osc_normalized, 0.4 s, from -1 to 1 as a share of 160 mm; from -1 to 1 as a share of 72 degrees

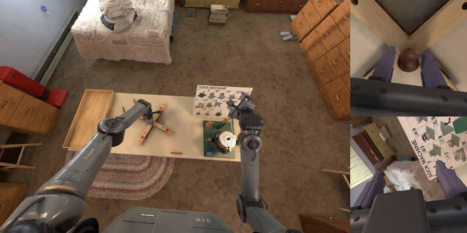R 551 -324 433, 79 -15 -59, -53 31 -79, 94. L 525 224 74, 0 0 -100, -98 -21 0, 46. Base. Camera 216 4 1013, 36 2 -93, 7 -100 0

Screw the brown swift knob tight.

[0.000, 0.000, 0.000, 0.000, 0.000, 0.000, -1.00, 0.001, -0.001, -0.001, 0.000, 0.000, 0.003, 0.87, 0.000, 0.000, 0.000]
